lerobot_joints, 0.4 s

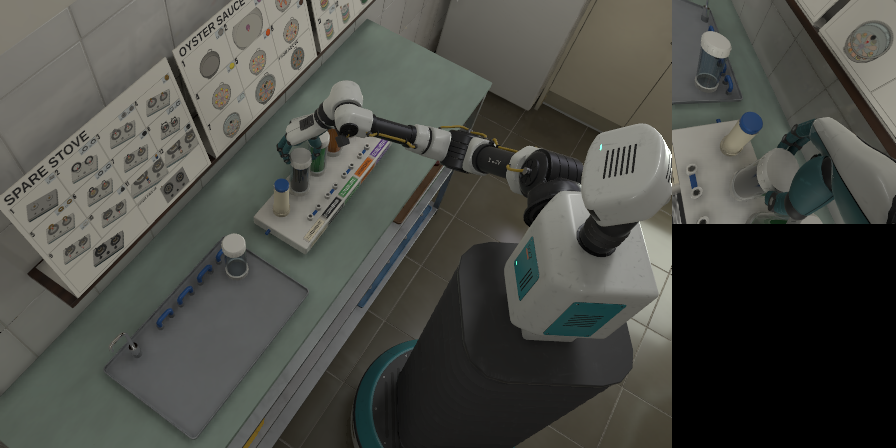R joints 17 43 95 47 -74 -5, 509 -448 190, 0 0 -100, 99 14 0, 51, tips 14 14 124, 24 80 126, 6 80 126, -10 41 58, -22 40 53. Torso joints 452. Base. Camera 491 519 1485, -5 -51 -86, -100 -2 8
{"j1.pos": 17.5, "j2.pos": 43.2, "j3.pos": 94.7, "j4.pos": 47.3, "j5.pos": -74.0, "j6.pos": -4.6, "grip.pos": 53, "thumb_x.pos": 13.8, "thumb_y.pos": 13.7, "thumb_z.pos": 124.4, "index_x.pos": 23.6, "index_y.pos": 79.6, "index_z.pos": 125.6, "middle_x.pos": 6.4, "middle_y.pos": 80.4, "middle_z.pos": 125.8, "ring_x.pos": -9.7, "ring_y.pos": 40.6, "ring_z.pos": 57.6, "little_x.pos": -21.5, "little_y.pos": 40.5, "little_z.pos": 52.7, "t1.pos": 451.5, "forward.pos": 0.0, "left.pos": 0.0, "turn_left.pos": 0.0}

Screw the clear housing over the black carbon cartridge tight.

{"j1.pos": 20.9, "j2.pos": 26.6, "j3.pos": 95.1, "j4.pos": 3.3, "j5.pos": -86.9, "j6.pos": 37.5, "grip.pos": 38, "thumb_x.pos": 16.1, "thumb_y.pos": 27.1, "thumb_z.pos": 122.6, "index_x.pos": 22.7, "index_y.pos": 72.4, "index_z.pos": 125.0, "middle_x.pos": 6.4, "middle_y.pos": 71.8, "middle_z.pos": 124.2, "ring_x.pos": -10.2, "ring_y.pos": 42.3, "ring_z.pos": 55.7, "little_x.pos": -21.4, "little_y.pos": 41.3, "little_z.pos": 51.0, "t1.pos": 451.5, "forward.pos": 0.0, "left.pos": 0.2, "turn_left.pos": 0.0}
